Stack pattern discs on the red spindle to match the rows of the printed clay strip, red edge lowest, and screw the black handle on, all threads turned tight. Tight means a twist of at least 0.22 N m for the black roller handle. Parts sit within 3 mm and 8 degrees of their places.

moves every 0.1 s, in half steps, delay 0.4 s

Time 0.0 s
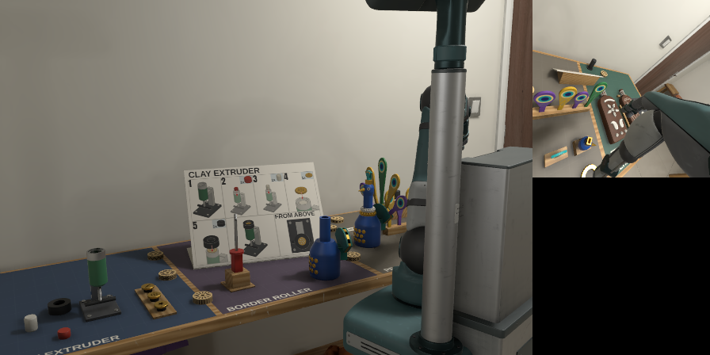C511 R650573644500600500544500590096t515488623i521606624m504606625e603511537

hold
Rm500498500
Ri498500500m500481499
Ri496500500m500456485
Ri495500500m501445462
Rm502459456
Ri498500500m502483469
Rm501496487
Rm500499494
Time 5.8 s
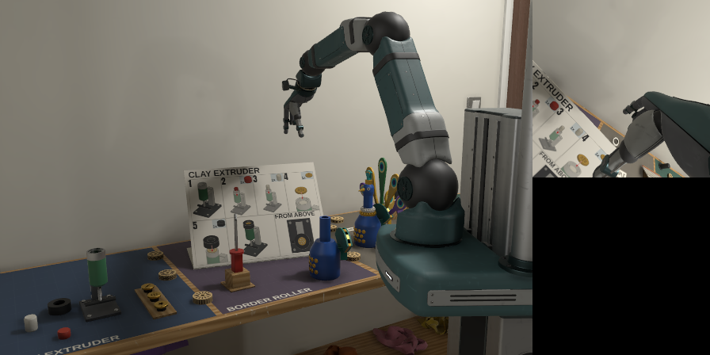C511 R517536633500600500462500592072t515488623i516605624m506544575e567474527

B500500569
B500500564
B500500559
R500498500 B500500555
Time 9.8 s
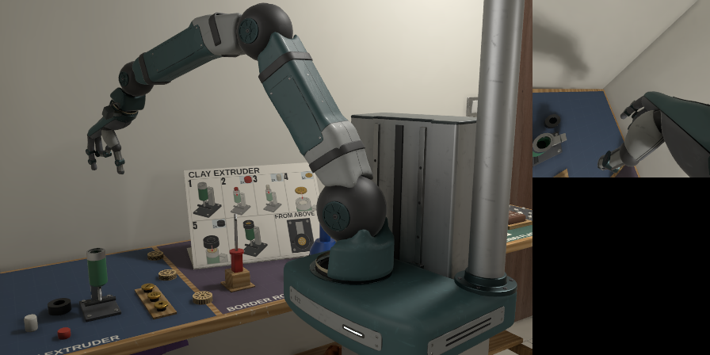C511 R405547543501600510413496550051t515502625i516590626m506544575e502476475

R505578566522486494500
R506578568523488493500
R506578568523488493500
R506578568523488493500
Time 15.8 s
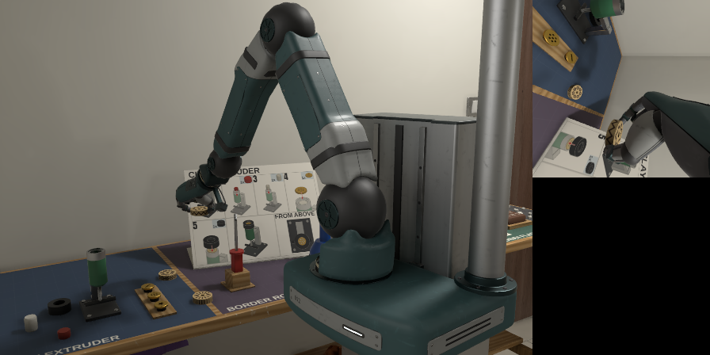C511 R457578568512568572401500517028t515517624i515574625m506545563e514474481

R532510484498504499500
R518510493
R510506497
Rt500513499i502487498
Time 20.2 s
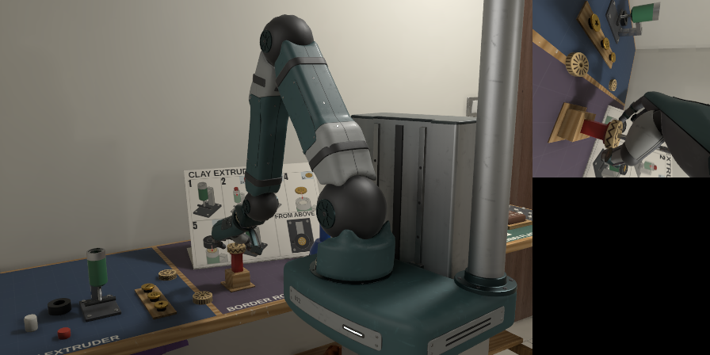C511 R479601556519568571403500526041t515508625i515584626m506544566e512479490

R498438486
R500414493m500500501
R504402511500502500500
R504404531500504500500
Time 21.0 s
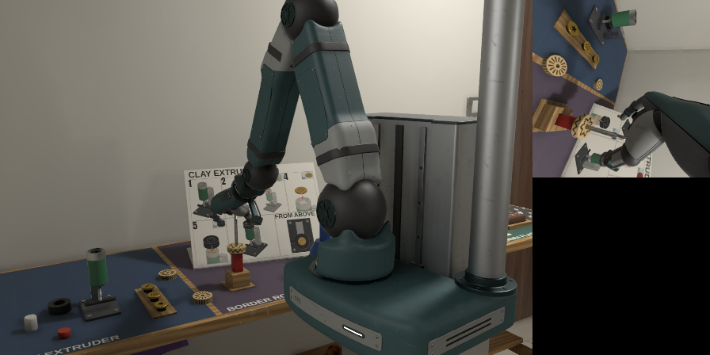C511 R479581556519568571403500526045t515506625i516587626m506543574e521469474

R494484511
hold
R500500500
hold
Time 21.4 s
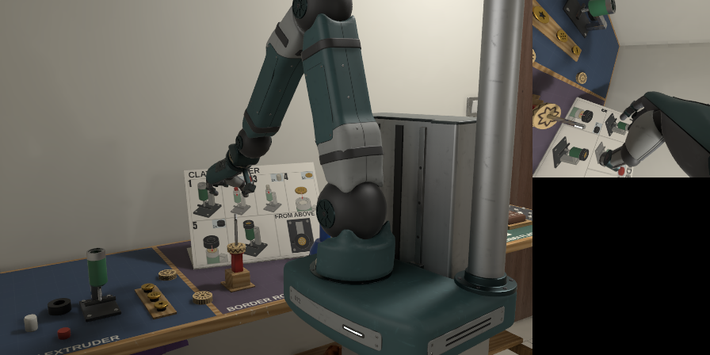C511 R476567564520568570404500527045t515506625i516587626m506543574e526467467

B499500500
B493500496
B481500488
B467501479
R505500504 B455501472
B446502468
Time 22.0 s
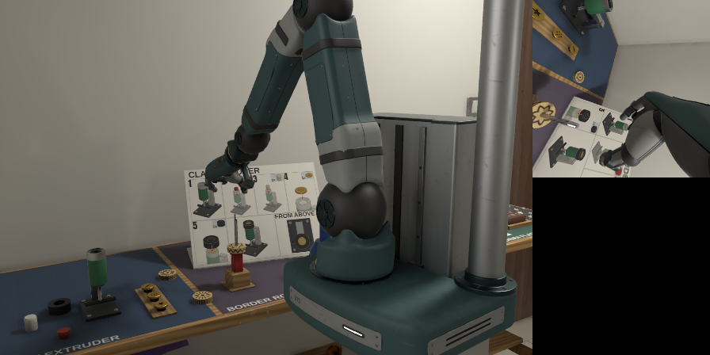C511 R476565565520568570404500527045t515506625i516587626m506543574e526467467

B441502464
B438502462
B439502463
B444502466
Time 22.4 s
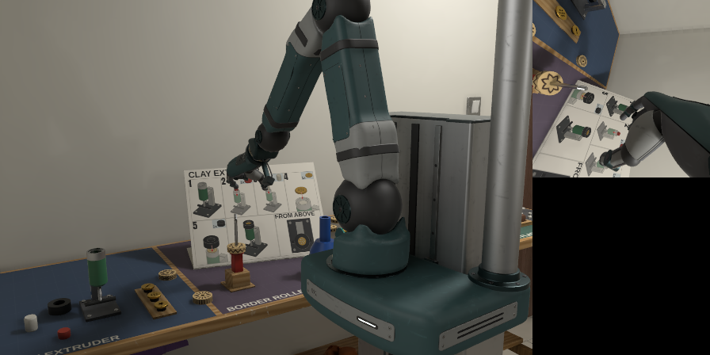C511 R493565576524568569405500533045t515506625i516588626m506543574e538467475

R498500499 B451502470
B461501477
B473501485
R497500498 B487500493
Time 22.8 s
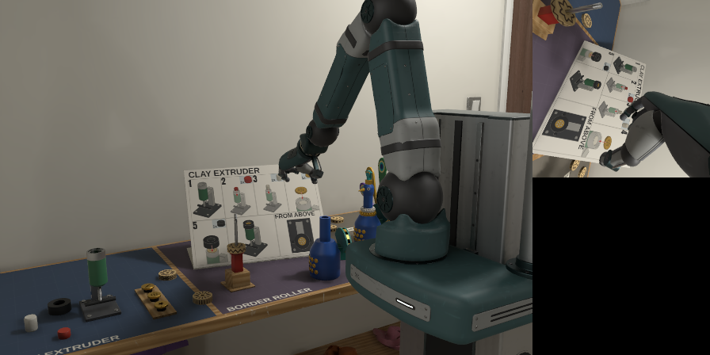C511 R529565595531568566410500543045t515506625i516588626m506543574e562467490

hold
hold
hold
hold
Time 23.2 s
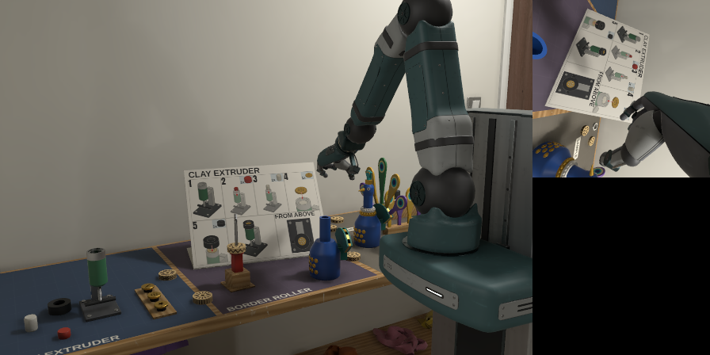C511 R554565606536568563413500549045t515506625i516588626m506543574e579467498

hold
hold
R504498515500502500500
R509496537500504500500
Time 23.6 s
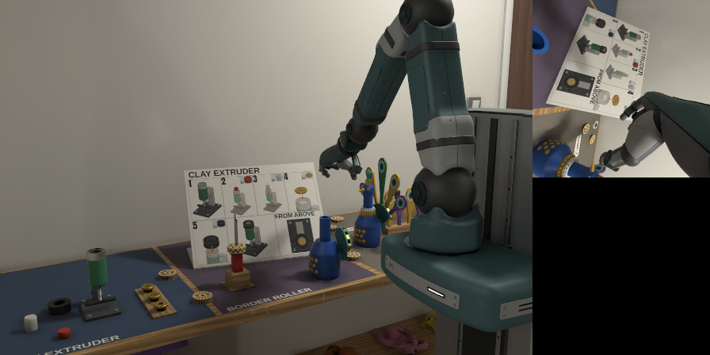C511 R554565606536568564413500550045t515506625i516588626m506543574e580467498

R516496565500506500500
R520494586500508500500
R522492600500508500500
R520494606500508500500
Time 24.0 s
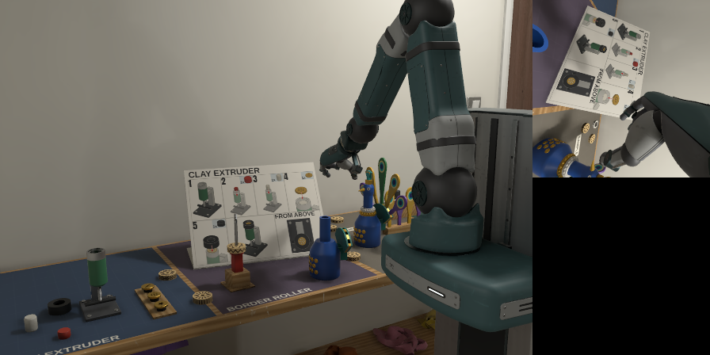C511 R555565607537568563413500550045t515506625i516588626m506543574e580467499

R519500607500508500500
R517510606502506501500
R513526602503506500500
R507544596
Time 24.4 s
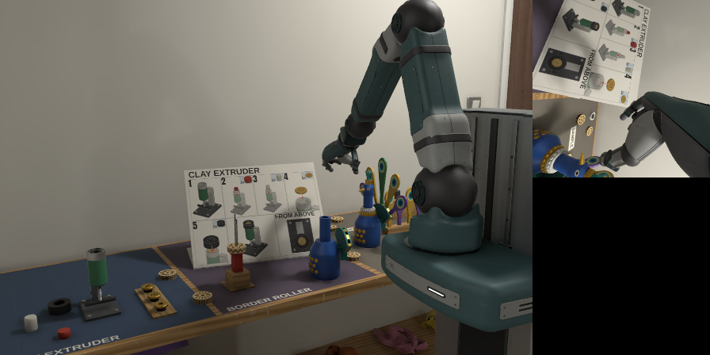C511 R559564624540568561416500555045t515506625i516588626m506543574e578471511

R503566582
R497580570502502501500
R492590560
R489596552
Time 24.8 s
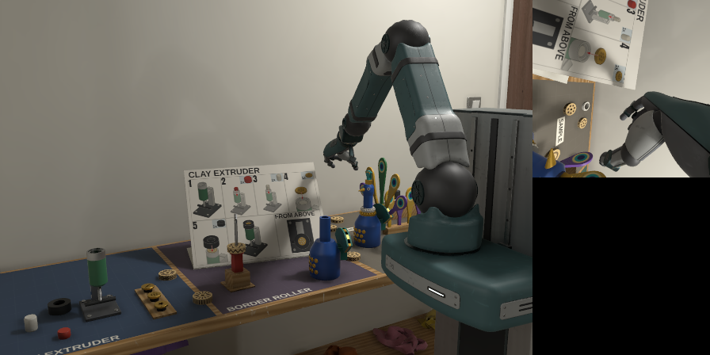C511 R563566647543569559420500559045t515506625i516588626m506543574e577480528

R482598547501498498500
R476598542501496498500
R469592531
R464584521502496501500
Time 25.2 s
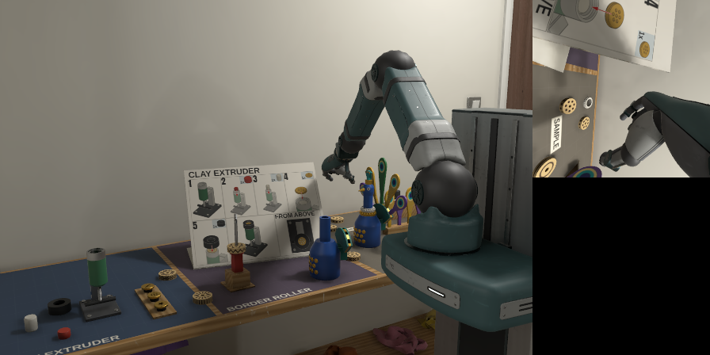C511 R563582663544569558421500561045t515506625i516588626m506543574e575495544

R471562508
R483538502
R493518500500498500500
R496508499
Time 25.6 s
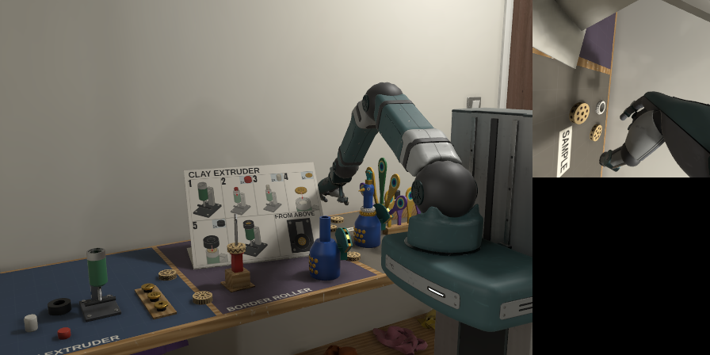C511 R559603672543569558419500559045t515506625i516588626m506543574e573513555

R498504499
hold
hold
hold
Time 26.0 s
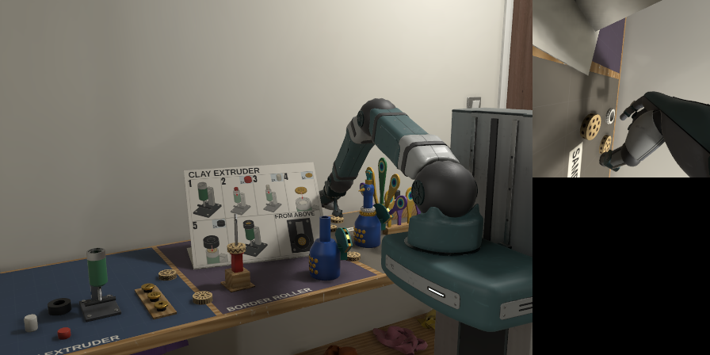C511 R555613674542568559419500558045t515506625i516588626m506543574e571521558

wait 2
R500514500t500503500i500497500
R499530502i500496500
R500544503i500498500
R500550503t500503500i500496500
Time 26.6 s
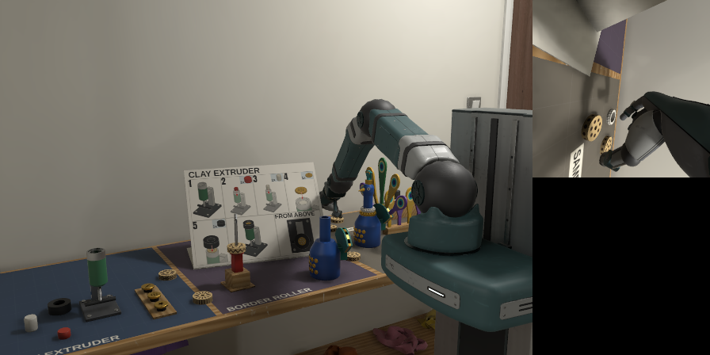C511 R555613674542568560418500558045t515506625i516588626m506543574e570521558

R502542501t500501500i499500500
R500528500t500503500i500496500m500500499
R500514500t500499500i500502500m500500501
Rm500500501
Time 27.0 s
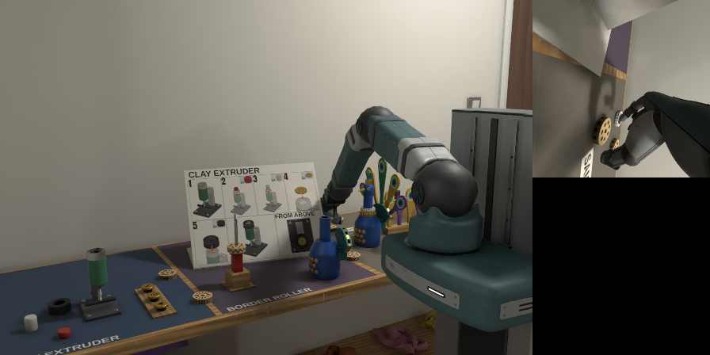C511 R555620674542568559418500558041t515508625i516584626m506543574e570526560

hold
hold
Rm500500499
hold
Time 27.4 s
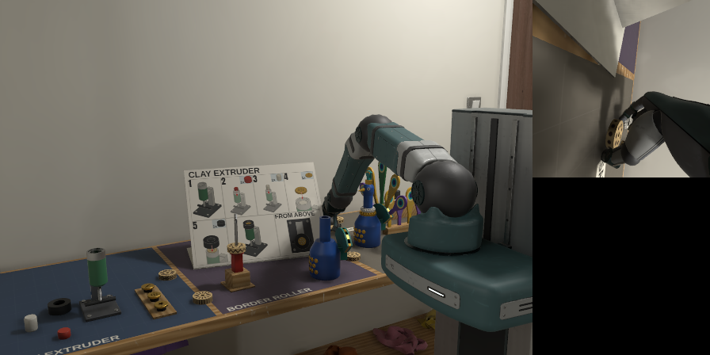C511 R555626674542568559418500558039t515510625i515583626m506543574e570531561

Rt500511500i500489500
hold
Rt500510500i500489500
Rt500500499i500498500
Rt500502499i500495499
Rt501508499i501490498m500500497
Rt501513498i501487497
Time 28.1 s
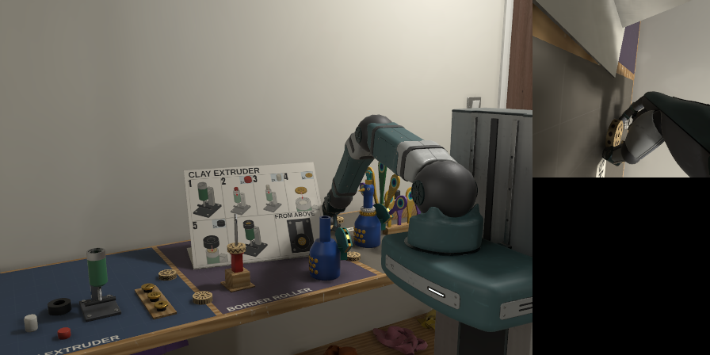C511 R555626674542568559418500558029t515516625i515577626m506543574e570531561

Ri501488498m500500497
R500490500t500514498i501487498m500500497
R501474498500500500500m500500497
R506448495m500500497
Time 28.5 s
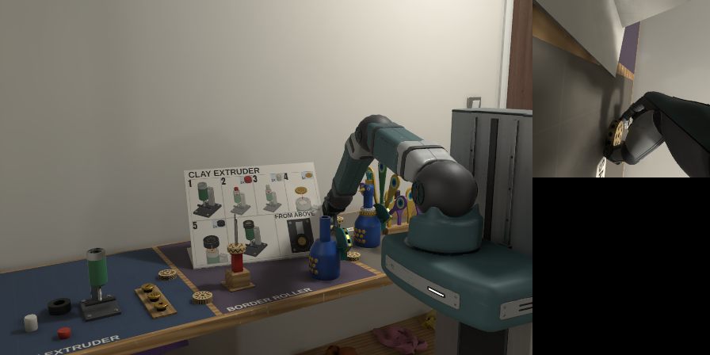C511 R555626674542568559418500558028t515516624i515574625m506543573e570531561

R514418488500502500500m500500497
R519400479
R523396470500502500500t501514498m500500497
R526398462500502500500
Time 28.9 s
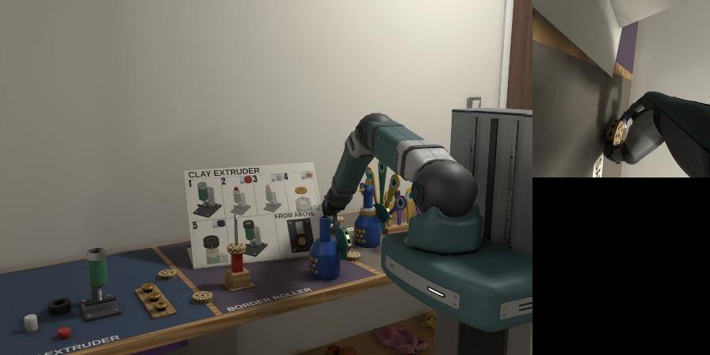C511 R555623674542568560418500558027t515517624i515574625m506544569e570529561

R527400455500502500500
R523404447m500501498
R520408437497502500500
R513416427
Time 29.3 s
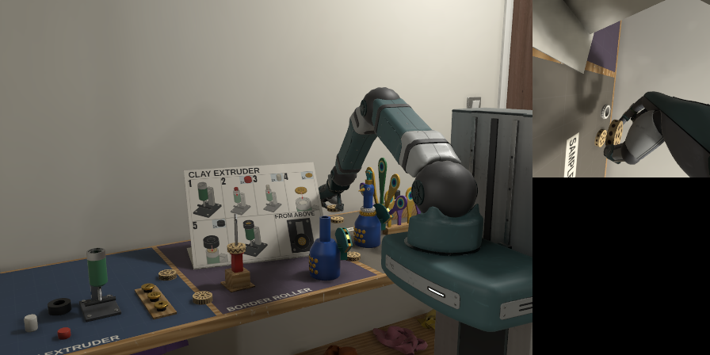C511 R558604670543568559419500559027t515517624i515574625m506544566e572512555

R504426418500498500500
R490438410500496500500
R473450407498492499500
R456464406498488499500
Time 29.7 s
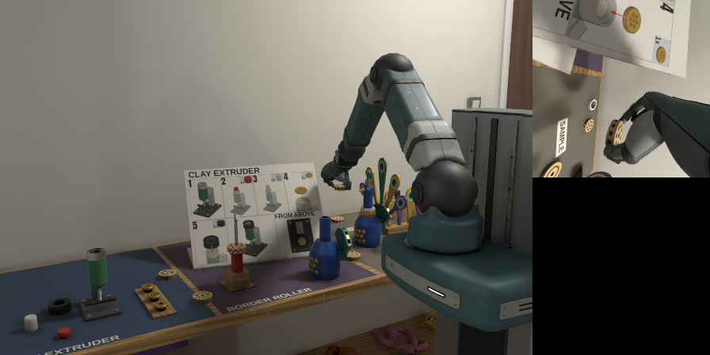C511 R563583658544568559420500560027t515517624i515574625m506544563e575492542

R442480411498486499500
R428490416499484502500
R419498418499482502500
R415500420498480499500
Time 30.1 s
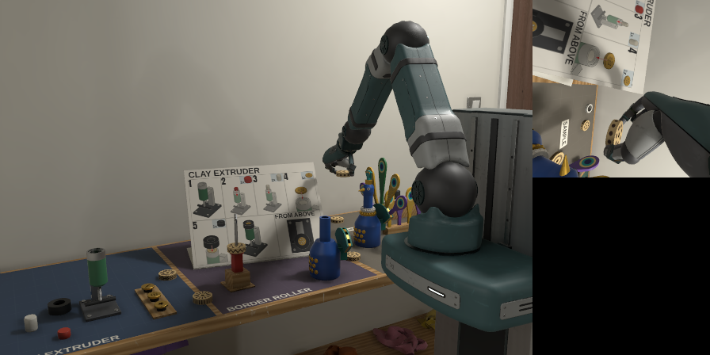C511 R560569639542568560418500557027t515517624i515574625m506545563e577478524

R414502422498478499500
R412502424500478500500
R412502424499478502500
R411502422497476500500
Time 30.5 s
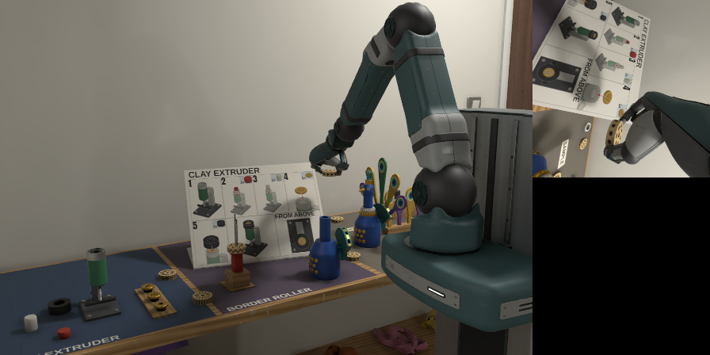C511 R546566621534568565412499547027t515517624i515574625m506545563e575471511

R412502421500476500500
R413504419500476500500
R413506419499476502500
R414508418499474502500
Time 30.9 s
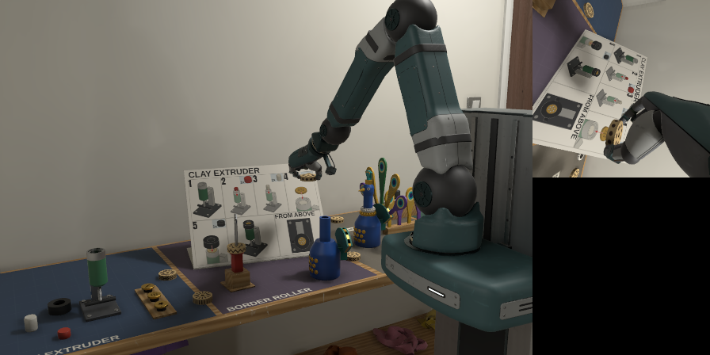C511 R528566605524568569405500533027t515517624i515574625m506545563e573469503

R416508416500474500500
R416508416500474500500
R417510414498474499500
R421516415497476500500
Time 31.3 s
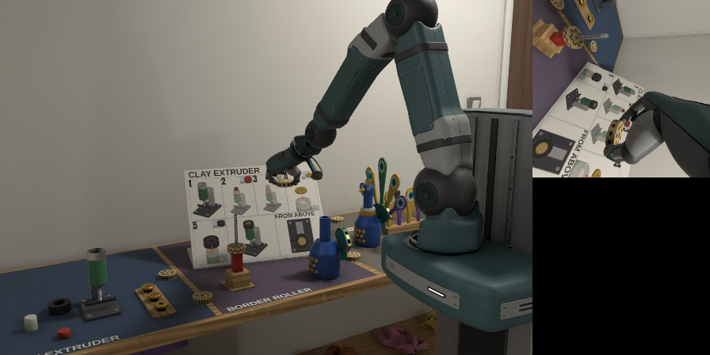C511 R510566589511568572401500516027t515517624i515574625m506545563e572467497

R428524420499476502500
R442528434500480500500
R461524455500488500500
R479516474499494502500
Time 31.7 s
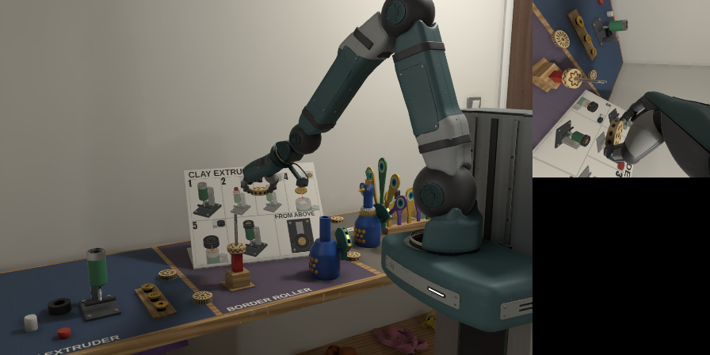C511 R493568572498568573400501497027t515517624i515574625m506545563e569467494

R489510484
R494504491500498500500
hold
R498500499
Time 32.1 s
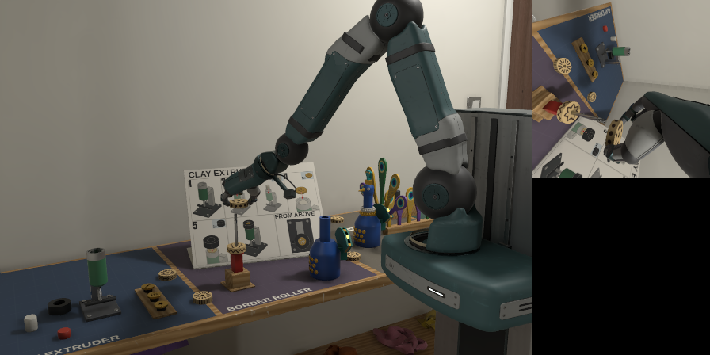C511 R481573559489568572401501484027t515517624i515574625m506545563e564469494

hold
hold
hold
hold
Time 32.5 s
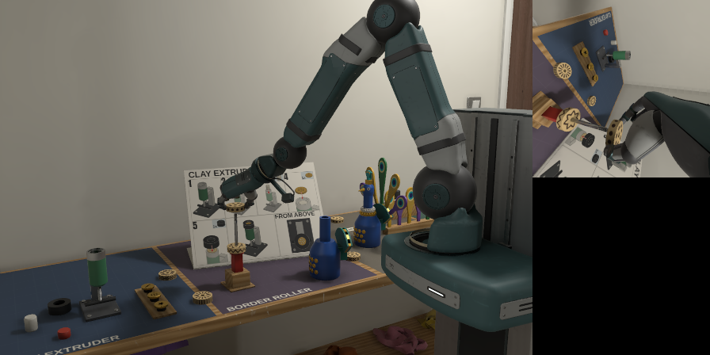C511 R480575557487568572402500482027t515517624i515574625m506545563e563469495

hold
R500504497
R501508496
R501510496
R500510497500500500500
R500510500
R500510500
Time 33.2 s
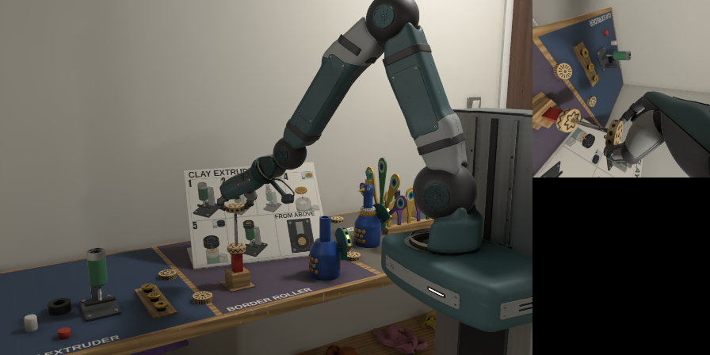C511 R480575556487568572402500482027t515517624i515574625m506545563e562469495

R500512500
R500518500
R500532500
R500546500
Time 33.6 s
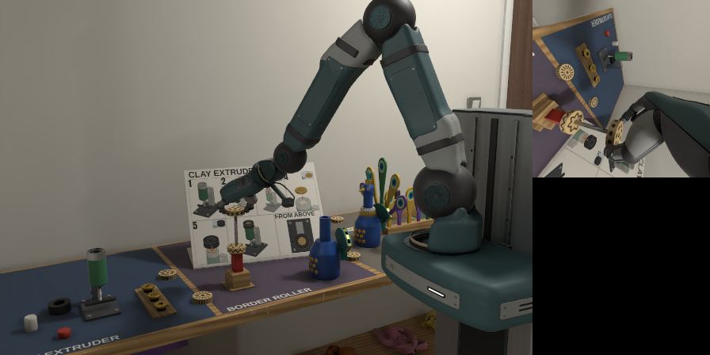C511 R480577556487568572402500482027t515517624i515574625m506545563e561470496

R500554500
R500558500
R500554500
R500544500
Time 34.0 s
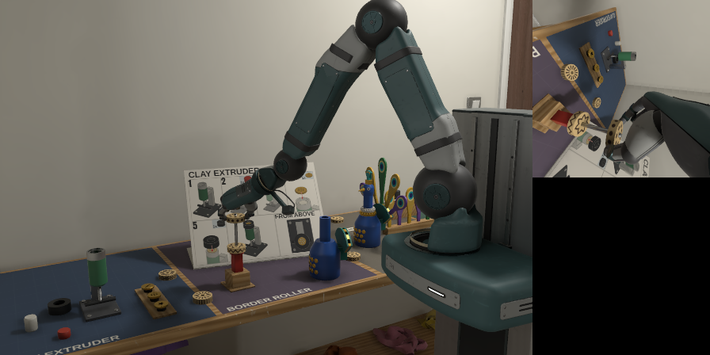C511 R480583556487568572402500482027t515517624i515574625m506545563e558471498

R501530498
R500518497
R498508499
R500504500
